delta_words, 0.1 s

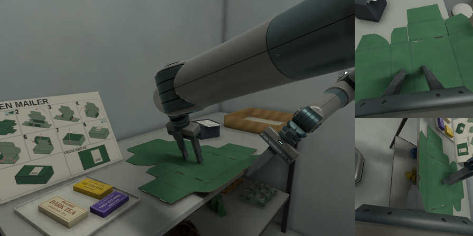R 254 388 783, -64 76 9, -56 -54 63, 0. L 63 382 900, 28 91 31, 76 -1 -66, 60. Base. Camera 1161, 0 24 97, 100 -1 0

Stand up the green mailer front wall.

R left 22 up 41 away 21 tipnear 5 ccw 2 tipright 4 open 1 L right 1 down 11 tipaway 0 B500500500
